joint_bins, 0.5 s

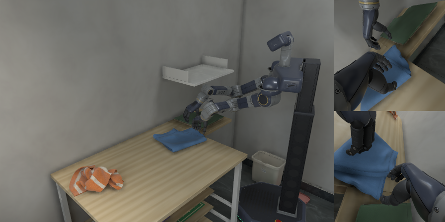R joints -6 65 -59 62 41 -67 6, 580 129 894, 10 -9 -99, 65 76 0, 57, tips 15 10 125, 21 82 126, 4 82 126, -12 82 122, -28 77 109. L joints -29 64 84 104 -25 -114 -100, 469 251 893, 5 -4 -100, -75 66 -6, 41, tips 15 -19 124, 21 -75 125, 4 -74 125, -12 -75 122, -28 -78 110. Torso joints 538. Base. Camera -41 1814 1735, 40 -83 -39, -90 -42 -3

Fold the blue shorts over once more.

126 118 127 122 127 140 123 95 128 136 128 128 121 128 128 121 128 128 122 128 128 127 128 124 120 146 127 143 146 130 83 128 128 128 128 129 128 128 128 128 128 128 128 128 130 128 128 128 128 128
